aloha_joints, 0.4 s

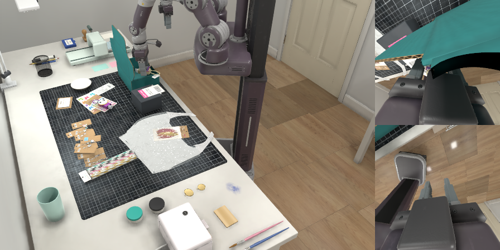R joints 29 13 21 120 0 25 -48, 323 -335 216, -1 0 -100, 33 -94 -1, 34. L joints -23 30 30 94 2 30 20, 400 43 140, -7 1 -100, -1 -100 -1, 57. Torso joints 735. Base. Camera 81 1509 1011, 5 -77 -64, -100 -7 0
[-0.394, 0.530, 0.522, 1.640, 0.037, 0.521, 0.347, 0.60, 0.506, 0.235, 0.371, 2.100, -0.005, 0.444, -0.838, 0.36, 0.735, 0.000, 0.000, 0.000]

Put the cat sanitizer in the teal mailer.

[-0.533, 0.754, 0.387, 1.344, 0.023, 0.674, 0.917, 0.50, 0.507, 0.235, 0.371, 2.100, -0.002, 0.444, -0.841, 0.36, 0.735, 0.000, 0.000, 0.000]
